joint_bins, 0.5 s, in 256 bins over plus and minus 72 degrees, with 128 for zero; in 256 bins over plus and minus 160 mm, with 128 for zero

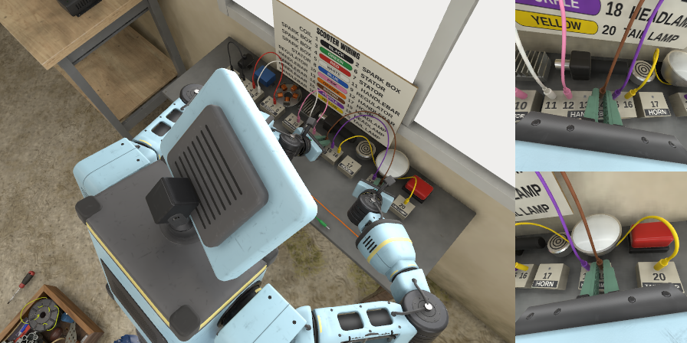R joints 96 44 -102 104 20 -50 81, 608 -187 54, 76 14 -64, 19 -98 1, 10. L joints 93 24 -97 96 20 -63 82, 608 48 54, 75 -14 -64, -20 -98 -2, 10. Torso joints 450. Base. Camera 84 -299 1189, 23 35 -91, 70 -71 -10

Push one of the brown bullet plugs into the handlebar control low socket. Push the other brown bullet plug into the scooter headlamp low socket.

126 127 128 126 126 129 129 0 127 127 128 126 127 129 128 0 128 128 128 128
